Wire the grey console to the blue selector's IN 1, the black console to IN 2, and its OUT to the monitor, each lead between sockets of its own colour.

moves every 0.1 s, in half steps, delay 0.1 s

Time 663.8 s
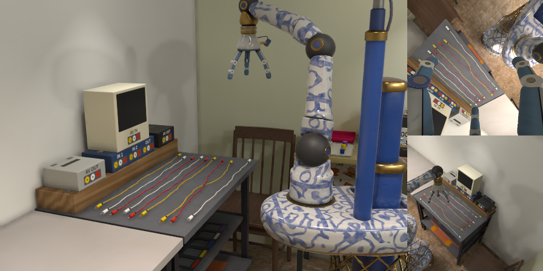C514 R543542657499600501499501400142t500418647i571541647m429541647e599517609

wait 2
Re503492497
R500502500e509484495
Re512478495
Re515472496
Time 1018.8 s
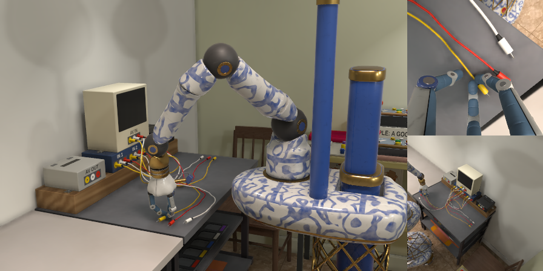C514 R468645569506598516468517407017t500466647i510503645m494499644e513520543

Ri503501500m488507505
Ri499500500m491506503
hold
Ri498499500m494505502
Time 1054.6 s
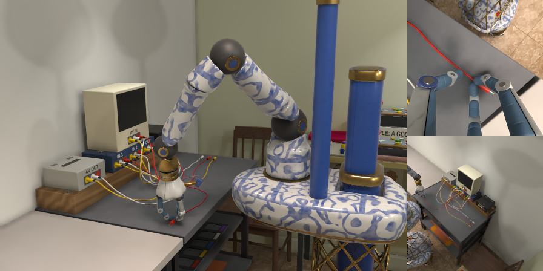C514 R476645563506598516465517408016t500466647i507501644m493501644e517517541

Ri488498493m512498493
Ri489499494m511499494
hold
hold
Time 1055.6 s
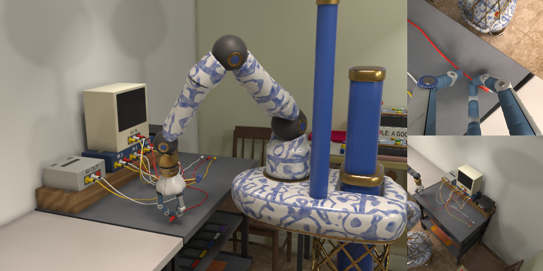C514 R476639563505599513463514408015t500466647i506499643m494500643e521512545

R480458521486528505500
R473466528483530504500e497484538
R469474533485530506500
R467480533486532507500
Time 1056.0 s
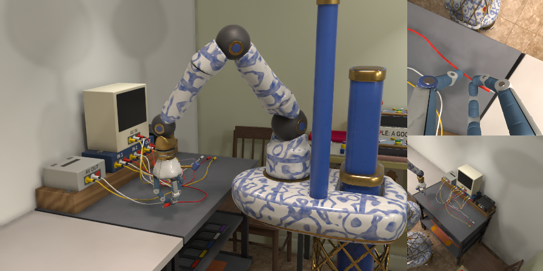C514 R471631568504600501444503417015t500466647i506499643m494500643e521507554

R467482533486532507500
R467484533487532506500
R467486533491534504500
R467486533492534503500
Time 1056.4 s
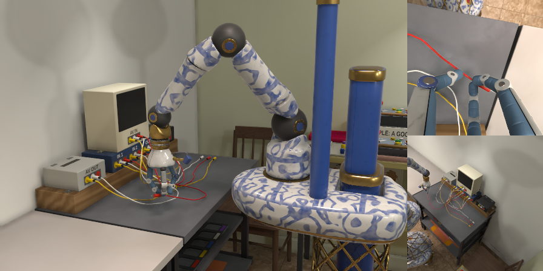C514 R463627575498600491425492434015t500466647i506499643m494500643e518507560

R464486532496534501500
R464486532497534499500
R464488532497534499500e480516499
R464488532497536499500
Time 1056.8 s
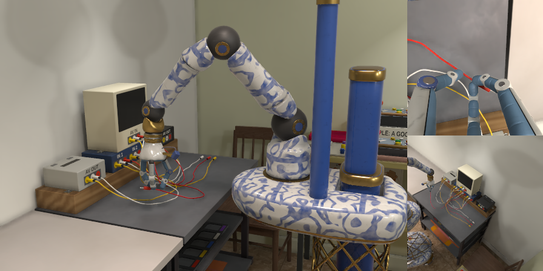C514 R455624582495599488411490456015t500466647i506499643m494500643e514510562

R464488532497536499500
R462488533496536501500
R462490533496534501500
R459490533496534501500
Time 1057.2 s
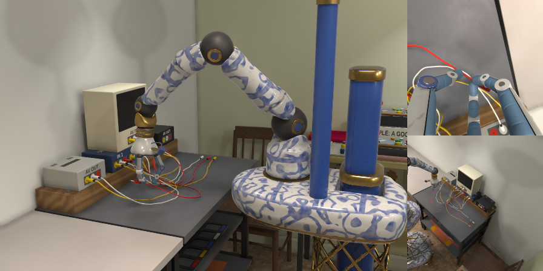C514 R447621589492599487402490483015t500466647i506499643m494500643e509514564

R458490534497534499500
R456492535497534499500
R453494535497534502500e472530509
R451496538497534502500
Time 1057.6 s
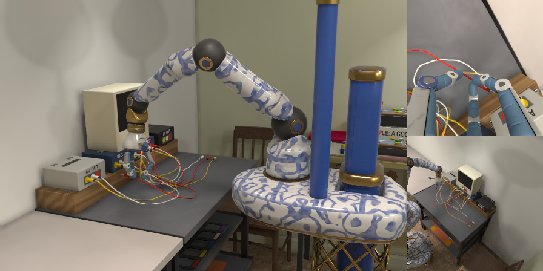C514 R437620596490599487401491509015t500466647i506499643m494500643e503520567

R447502536497526502500
R445510536498518501500
R447520529
R456524521499502503500
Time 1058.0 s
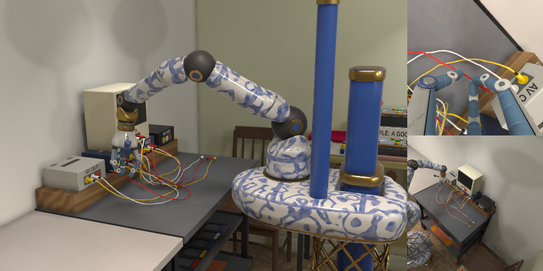C514 R425621604487598487404491527015t500466647i506499643m494500643e496530573

R467520515
R476514511
R486508505501500502500
hold
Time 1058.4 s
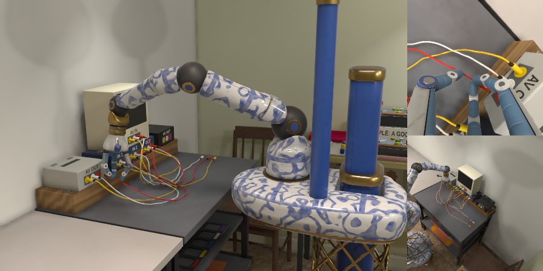C514 R418625607486598487404490528015t500466647i506499643m494500643e492536576

R500498500
hold
hold
hold
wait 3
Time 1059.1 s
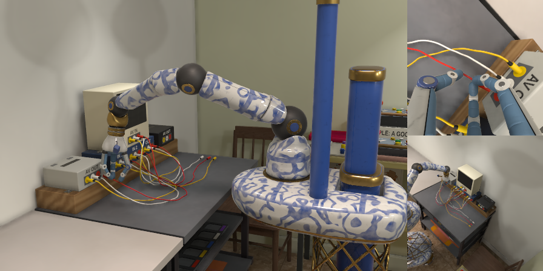C514 R418625607486598487404490528015t500466647i506499643m494500643e492536576

hold
hold
hold
hold
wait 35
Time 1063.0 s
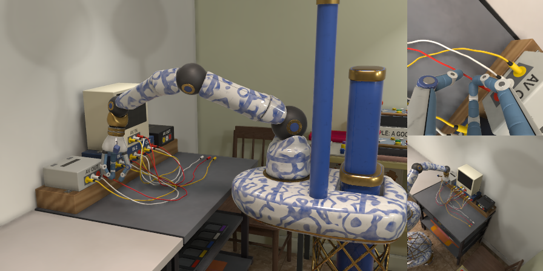C514 R418625607486598487404490528015t500466647i506499643m494500643e492536576

hold
hold
hold
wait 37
R497500502499506496500
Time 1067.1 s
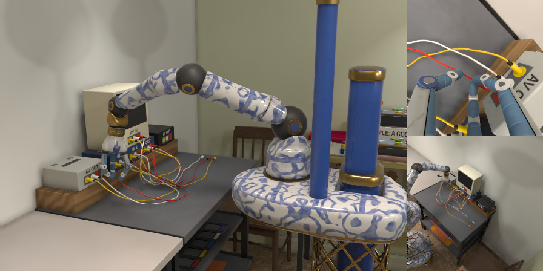C514 R418625607486598487404490528015t500466647i506499643m494500643e492536576

R493500505500510493500
R490500507499508496500
R490500507
R492498503
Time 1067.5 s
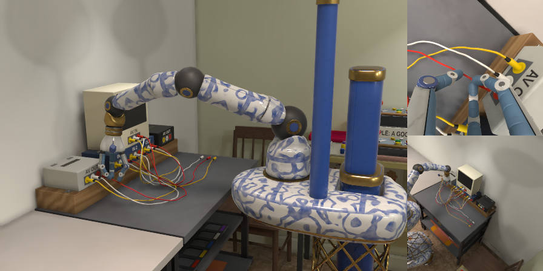C514 R416625609489599487406493533015t500466647i506499643m494500643e491539578

R494500502
hold
hold
hold
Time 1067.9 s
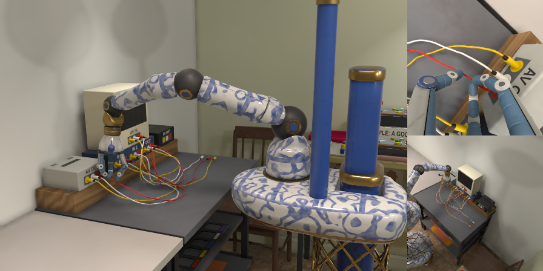C514 R415625609489599487406493533015t500466647i506499643m494500643e490540578

hold
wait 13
R497496499504504502500
R496492498508508504500
R497490495508508504500
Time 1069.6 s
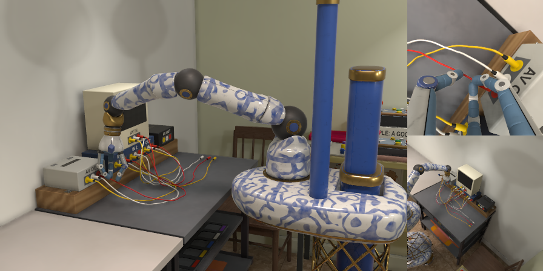C514 R415625609487599490407491534015t500466647i506499643m494499643e491539576

R498492497508508504500
hold
hold
hold
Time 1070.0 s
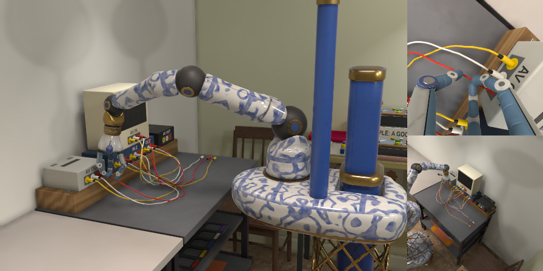C514 R414624608485599494408488538015t500466647i506499643m493499643e492537574

hold
hold
hold
hold
R497496499506504501500
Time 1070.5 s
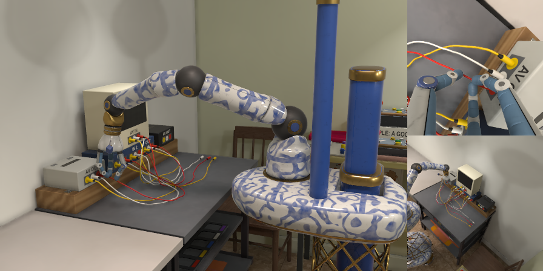C514 R414624608485599494408488538015t500466647i506499643m493499643e492538574

R493494497509508506500e505496472
R489494498514508517500
R487496502517508525500
R486498505515506529500
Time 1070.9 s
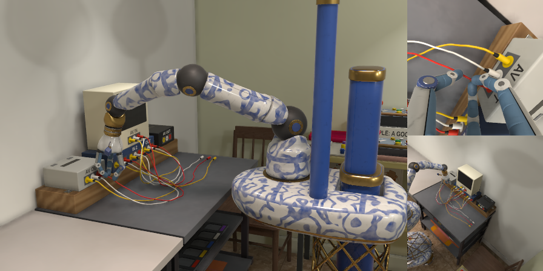C514 R412623608474597505413475542017t500465647i506496642m493497642e494534566

R486500507515502529500
R484502509515502529500
R481502508514502527500
R484502509510502518500
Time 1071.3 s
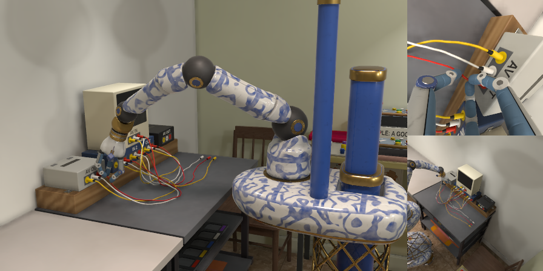C514 R410623609456589514420454539024t500463647i506490639m493491639e498528563

R487502506
R492502503499500498500
R498500501495500493500
R502500499493500486500
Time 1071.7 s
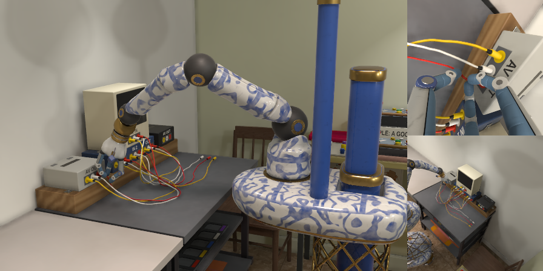C514 R411623609456589514420455540023t500463647i506491640m493492640e498528563

R504498499491498480500i488506496m512506496
R506496498489498476500i488503495m510502496e482526510
R509498499490498478500i488501494m511500495
R506498498493498486500
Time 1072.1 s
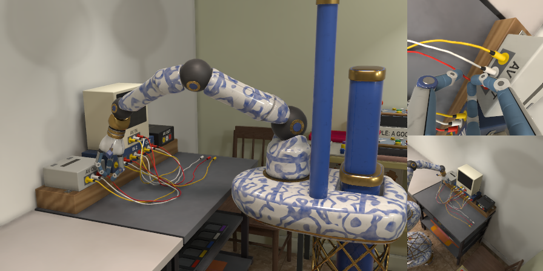C514 R412623608472596506414472541016t500466647i506497642m493497643e495533565

hold
hold
hold
Ri493499497m506499498
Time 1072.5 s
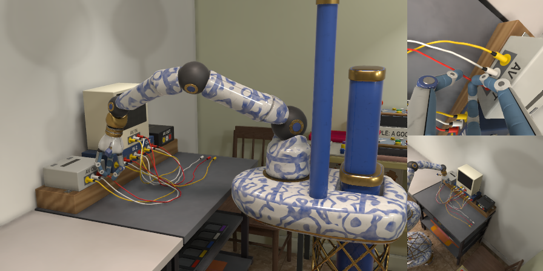C514 R413622608474596505413474542016t500466647i506498643m493498643e494534566

Ri510506504m490506504
hold
R502500499i510505503m490505503
Ri504504502m496504502
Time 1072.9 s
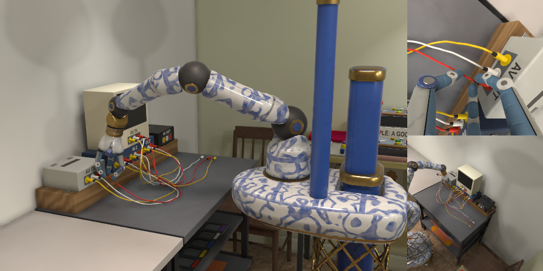C514 R413622608474596505413474542027t500466647i514503646m485503646e495534566

Ri498502501m502502501
Ri495502500m505502500
hold
Rm504500500
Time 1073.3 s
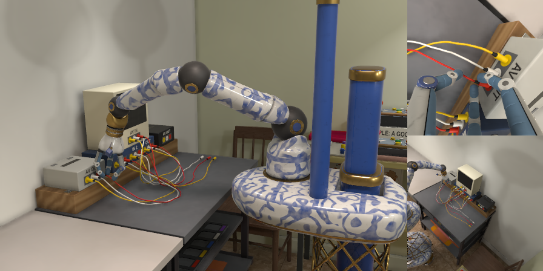C514 R413623608474596505413474542024t500466647i512505647m488506647e495534566

Rm502500500
Ri499500500
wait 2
R514478495
R527456493500504500500
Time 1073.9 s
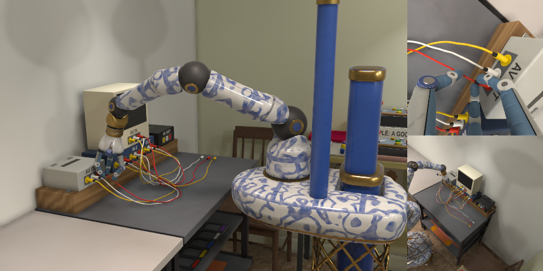C514 R414621608474596505413474542023t500466647i511505646m489506647e496532565

R538442506501514497500
R540438523499526496500
R538438534499532496500
R538440537498534494500
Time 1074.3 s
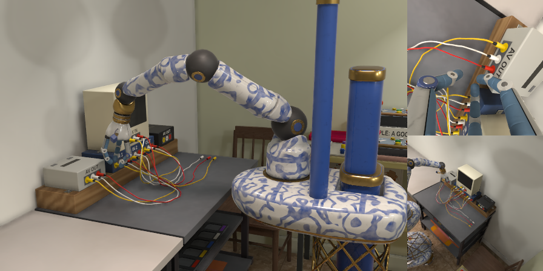C514 R422607612477597509421476556023t500466647i511505646m489506647e502523563

R533446538497534492500e506492501
R532450539497536492500e502498503
R532452539495536493500e502496511
R534456542495534493500
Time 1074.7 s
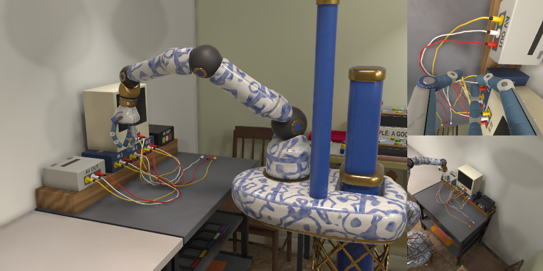C514 R430596621484598511438481576022t500466647i510505646m489506647e503521564

R534462542495534493500
R534466542495534496500
R538470544495536496500
R541474545495536496500
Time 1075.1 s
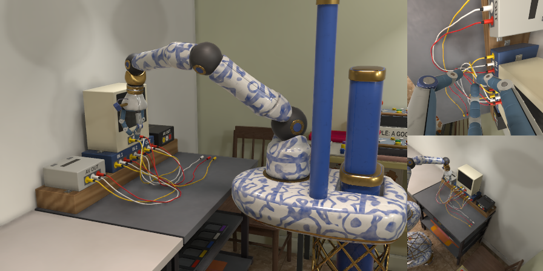C514 R438588630491599511460486590022t500466647i510505646m489506647e503520568

R541478545495534496500
R541482545495534496500
R542486546495534496500e494506519
R543490548498534497500e494504519
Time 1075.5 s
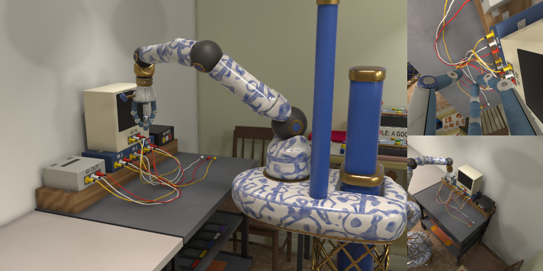C514 R448584641496600509485491598022t500466647i510505646m489506647e503519574

R545494547499534498500e498500518
R548496549499536498500
R547498550501536497500
R548500552501536497500
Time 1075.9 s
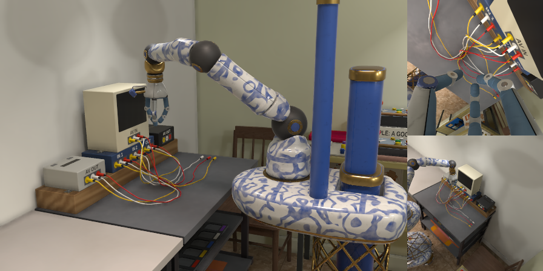C514 R458583652500600509512491599022t500466647i510505646m489506647e503520578

R550502555500534500500
R551504557500534500500
R549508556501532497500e492514535
R543514555501528497500e489520537
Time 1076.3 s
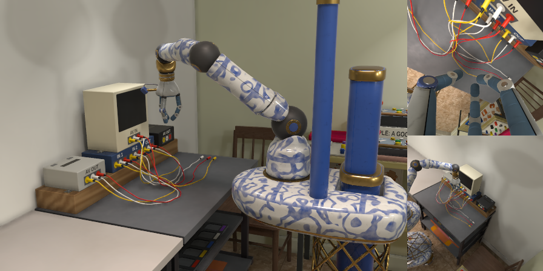C514 R469584664503600508537492593022t500466647i510505646m489506647e502521585

R534522552502520499500e491520536
R525528543500510500500e493516532
R517526535500504500500
R511520526
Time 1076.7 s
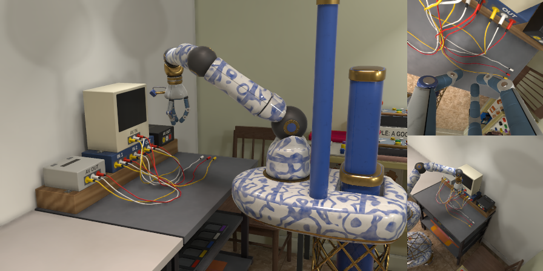C514 R475590674504600507546492588022t500466647i510505646m489506647e500525593

R506512513
hold
R500500500
hold
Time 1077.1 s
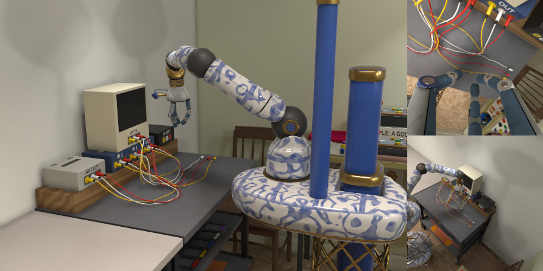C514 R476591676504600508546491588022t500466647i510505646m489506647e500525594

hold
B500495500
B500485500
B500475500
B500466500
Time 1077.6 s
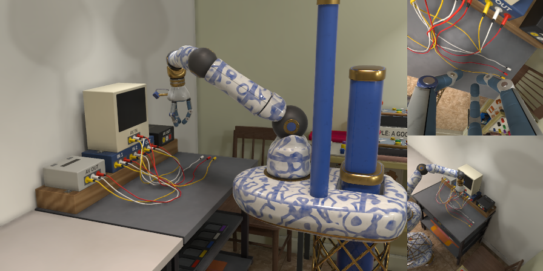C514 R478591681504600508546491588022t500466647i510505646m489506647e502525600

B500458500
B500452500
B500449500
B499446500
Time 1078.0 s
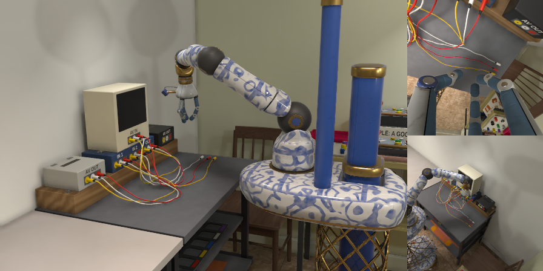C514 R486591700504600508546491588022t500466647i510505646m489506647e510525619

B499446500
B500449500
B500454500
B500460500
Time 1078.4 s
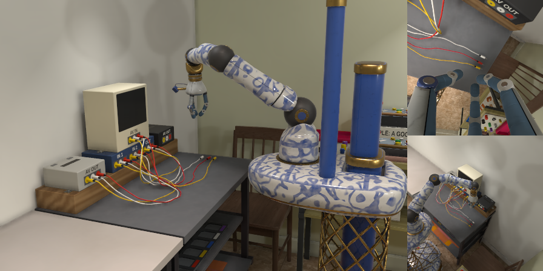C514 R495592721504600508546491588022t500466647i510505646m489506647e520525639

B500467500
B500477500
B500487500
hold
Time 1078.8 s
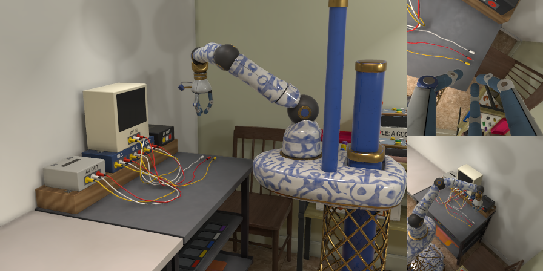C514 R499591731504600508546492588022t500466647i510505646m489506647e524525649

hold
hold
hold
R501522502497500502500
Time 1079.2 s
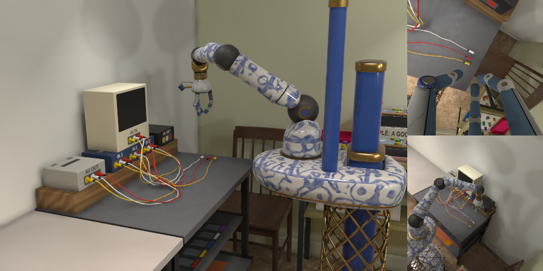C514 R499591731504600508546491588022t500466647i510505646m489506647e524525649

R501544502493500505500
R502562503489500505500
R504578502486500507500
R503586505484500509500e493532539
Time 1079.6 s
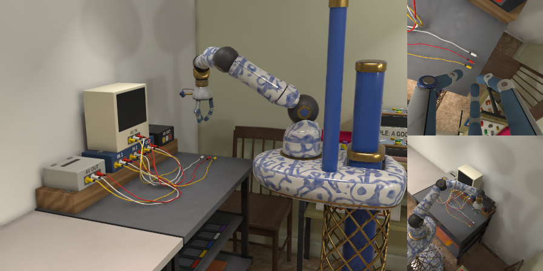C514 R500605731500600500546500589022t500466647i510505646m489506647e523529654

R503586505482500510500e493536543
R502580503484500509500e495534542
R504570502487500506500e496532537
R504560502490500507500e498528528
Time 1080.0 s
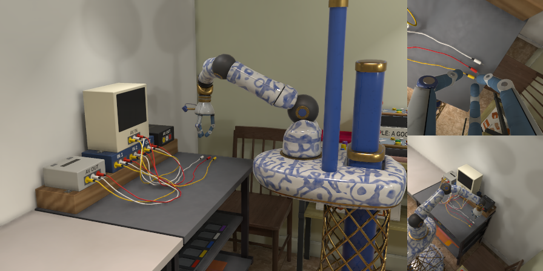C514 R500623731494599488546514588022t500466647i510505646m489506647e522537664

R501550502493500505500
R501540502497500502500
R500530500
R502516499
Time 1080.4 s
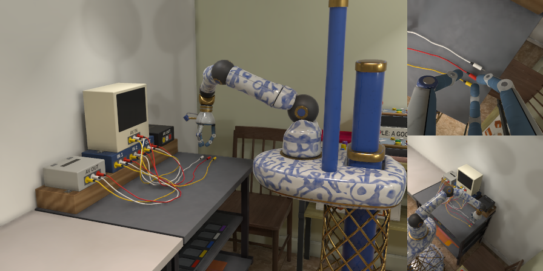C514 R500632732492598484546518587022t500466647i510505646m489506647e521542667

hold
hold
hold
hold
R492510491500496500500
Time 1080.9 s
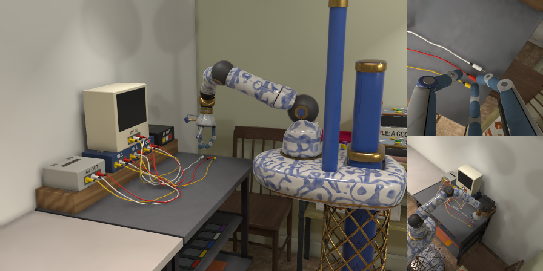C514 R500633731492598484546518587022t500466647i510505646m489506647e521542667

R482524481500490500500
R479530476500486500500
R480532478500488500500
R484534484500492500500
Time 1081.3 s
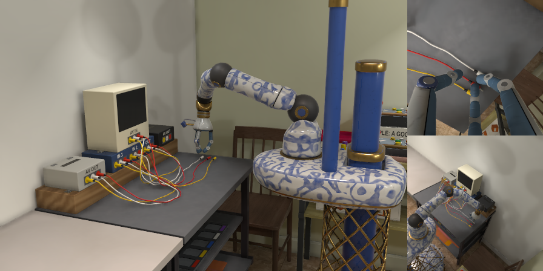C514 R496639727493598484538518591022t500466647i510505646m489506647e519544665

R490532490
R497526495
R499520498
hold
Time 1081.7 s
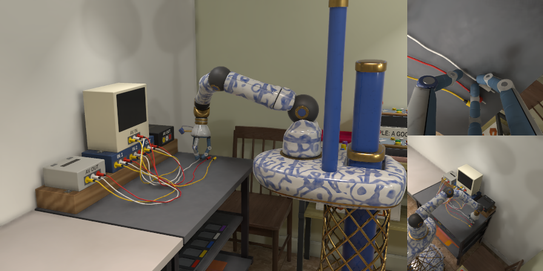C514 R495645725494598483537518591022t500466647i510505646m490505647e518547665

R501502502
Ri499501501m501501500
Ri499502501m501502501
Ri499503501m501503501
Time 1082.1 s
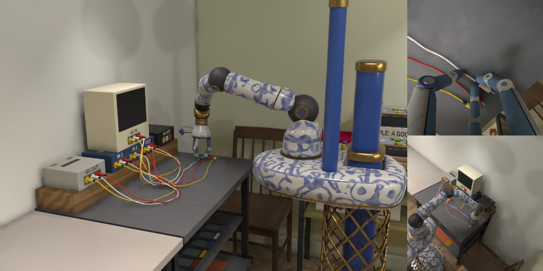C514 R495645726494598483537518591021t500466647i510505647m490505646e518547666

Ri499504501m501504501
Ri490497495m510497495
Ri486493492m514493492
Ri487493492m513493492
